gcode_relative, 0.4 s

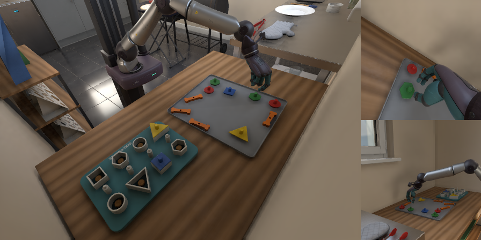R 699 303 83, 0 -1 -100, 100 -5 0, 25, tips 15 27 124, 24 67 126, 6 67 126, -10 40 66, -21 39 59. Base. Camera 1000 -356 564, -56 41 -72, 64 77 -7

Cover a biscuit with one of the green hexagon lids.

G91 G1 X0.6 Y3.0 Z-15.6 A0.3 B0.2 C0.5 S25.3
